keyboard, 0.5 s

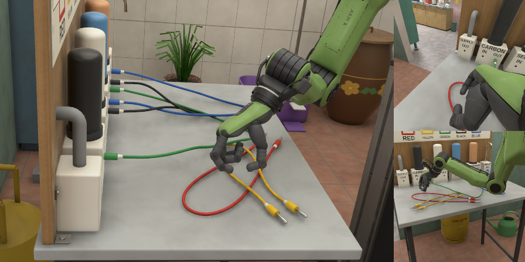R 124 476 869, 11 92 -39, -98 3 -19, 13, tips 18 27 106, 17 67 108, 6 43 74, -10 40 66. Base. Camera 1317, 4 41 91, 100 -9 0

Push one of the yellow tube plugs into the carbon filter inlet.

> f13
